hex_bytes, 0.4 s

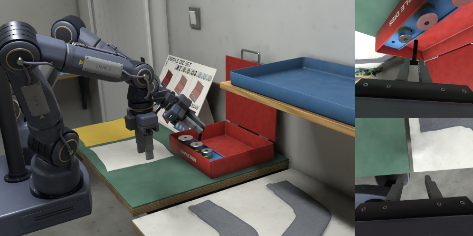R -122 492 1166, 0 100 0, 47 0 -88, 47. L 43 526 1428, 71 69 -10, 33 -22 92, 18. Base. Camera 1514, -2 32 95, 100 6 0

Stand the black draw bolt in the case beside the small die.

80080080080080080092C6666099BE6C8562484FFF800800800
